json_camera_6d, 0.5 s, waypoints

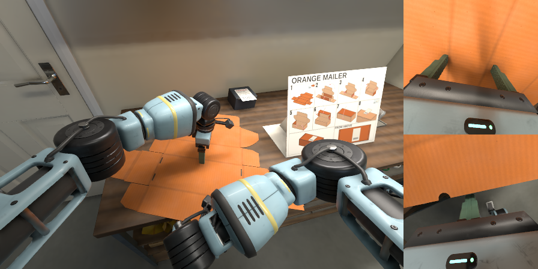R -6 289 460, 8 44 89, 98 12 -14, 0. L 11 62 636, 0 72 69, -18 68 -71, 100. Base. Camera 1320, 0 -72 -69
{"right": {"position": [-0.006, 0.289, 0.460], "rotation": [0.166, -0.889, 0.427, 0.983, 0.115, -0.142], "gripper": 0.000}, "left": {"position": [0.011, 0.062, 0.636], "rotation": [0.984, 0.127, -0.125, -0.178, 0.681, -0.710], "gripper": 0.100}, "base": [0.000, 0.000, 0.000]}

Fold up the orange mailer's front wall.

{"right": {"position": [-0.002, 0.256, 0.446], "rotation": [0.166, -0.888, 0.428, 0.983, 0.115, -0.141], "gripper": 0.000}, "left": {"position": [0.012, 0.070, 0.642], "rotation": [0.984, 0.126, -0.125, -0.177, 0.684, -0.708], "gripper": 0.100}, "base": [0.000, 0.000, 0.000]}
